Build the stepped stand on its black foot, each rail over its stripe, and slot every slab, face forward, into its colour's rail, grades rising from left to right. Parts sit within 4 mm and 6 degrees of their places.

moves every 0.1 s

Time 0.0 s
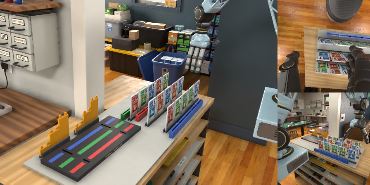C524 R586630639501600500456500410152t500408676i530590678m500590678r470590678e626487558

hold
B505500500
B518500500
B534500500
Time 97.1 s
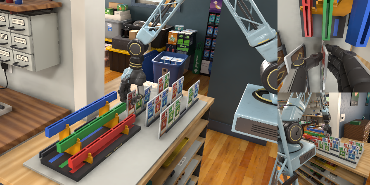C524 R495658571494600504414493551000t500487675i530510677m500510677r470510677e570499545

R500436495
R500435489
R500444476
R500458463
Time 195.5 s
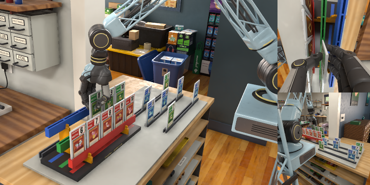C524 R459638513494600505414492551000t500487675i530510678m500510677r470510677e559504525

R501505500
R501505500
R500505500e498502503
R500505501
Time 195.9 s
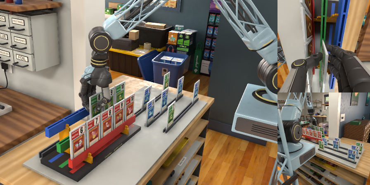C524 R459640513494600505414492551000t500487675i530510678m500510677r470510677e558505525

R500505501
R500505500
R500505500
R500503500
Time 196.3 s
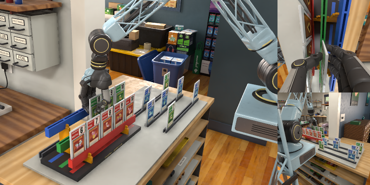C524 R459642513494600505414492551000t500487675i530510678m500510677r470510677e557506526

hold
hold
R500500500
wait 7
Rt500521490i500487494m500488495r500486494
Rt500508497i500495498m500495498r500494498
Rt500499500i500501500m500501500r500501500
hold
Rm500501500
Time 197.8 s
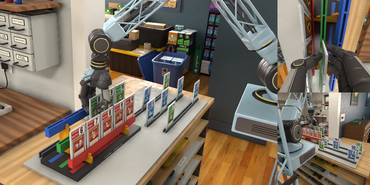C524 R459642513494600505414492551004t500485676i530512678m500512678r470512678e557506526

Rt500500499i500501500r500501500
Rt500498500i500502500m500502500r500502500
Rt500496500i500504500m500504500r500504500
Rt500496500
Ri500503500m500503500r500503500
Ri500502500m500502500
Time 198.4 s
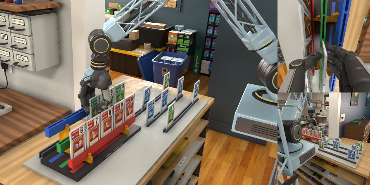C524 R459642513494600505414492551011t500482675i530515678m500516678r470516678e557506526

Ri500502500
Rr500501500
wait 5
R501501500
R502502499
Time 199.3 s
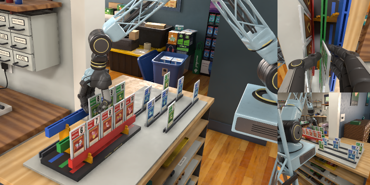C524 R459643513494600505414492551013t500481675i530517678m500517678r470517678e557506526

R503502499
hold
hold
hold
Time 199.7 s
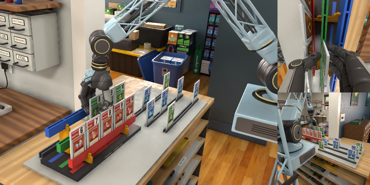C524 R460643513494600505414492551013t500481675i530517678m500517678r470517678e558506525

hold
hold
hold
R499500501
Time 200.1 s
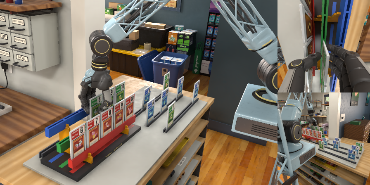C524 R460643513494600505414492551013t500481675i530517678m500517678r470517678e558506525

R498500501
hold
hold
hold
